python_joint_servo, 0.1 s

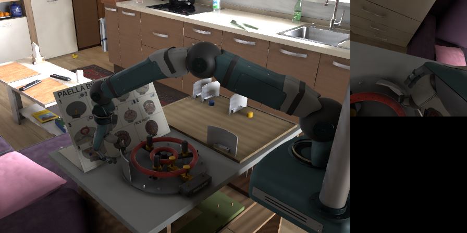R joints -26 63 57 60 -32, 608 263 78, -32 -51 -80, 42 67 -61, 29, tips 15 24 124, 21 69 125, 4 69 125. Torso joints 653. Base. Camera -238 819 751, 63 -62 -46, -70 -72 1
arm.servo_j([-0.455, 1.101, 0.992, 1.053, -0.555])
arm.gripper.move(0.029)
arm.move_thumb(0.015, 0.024, 0.124)
arm.move_index(0.021, 0.069, 0.125)
arm.move_middle(0.004, 0.069, 0.125)
torso.move(0.653)
base.move(0.000, 0.000, 0.000)

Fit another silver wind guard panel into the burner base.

arm.servo_j([-0.453, 1.081, 0.996, 1.081, -0.547])
